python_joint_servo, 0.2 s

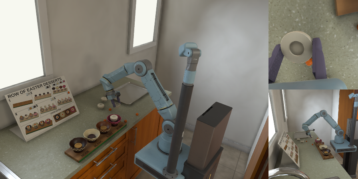R joints 0 37 9 91 -32 93 -23, 526 48 85, -42 -4 -90, -10 100 0, 50. Torso joints 511. Base. Camera -422 1034 884, 56 -71 -43, -76 -64 7
arm.servo_j([-0.004, 0.638, 0.151, 1.597, -0.557, 1.619, -0.403])
arm.gripper.move(0.050)
torso.move(0.511)
base.move(0.000, 0.000, 0.000)

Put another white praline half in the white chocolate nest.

arm.servo_j([-0.075, 0.613, 0.169, 1.563, -0.558, 1.695, -0.363])
arm.gripper.move(0.048)
